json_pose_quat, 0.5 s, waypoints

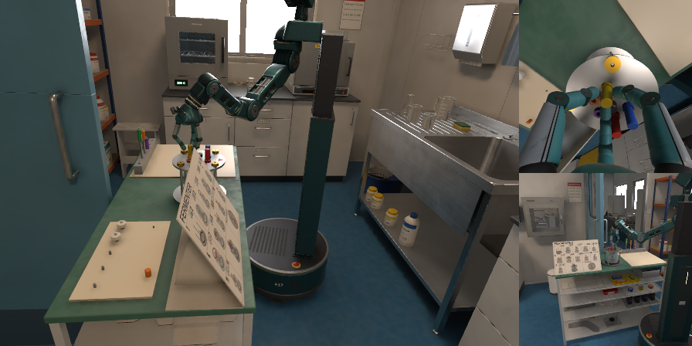R 379 509 203, 2 3 -100, -86 -51 -3, 25, tips 0 -20 152, 18 10 152, -18 10 152. Base. Camera -42 1621 655, 12 -90 -43, -99 -16 5
{"arm": {"position": [0.379, 0.509, 0.203], "rotation": [0.018, -0.868, 0.497, 0.001], "gripper": 0.025, "thumb": [0.000, -0.020, 0.152], "index": [0.018, 0.010, 0.152], "middle": [-0.018, 0.010, 0.152]}, "base": [0.000, 0.000, 0.000]}

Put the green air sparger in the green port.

{"arm": {"position": [0.389, 0.505, 0.240], "rotation": [0.021, -0.861, 0.508, 0.001], "gripper": 0.032, "thumb": [0.000, -0.025, 0.152], "index": [0.021, 0.012, 0.152], "middle": [-0.021, 0.012, 0.152]}}
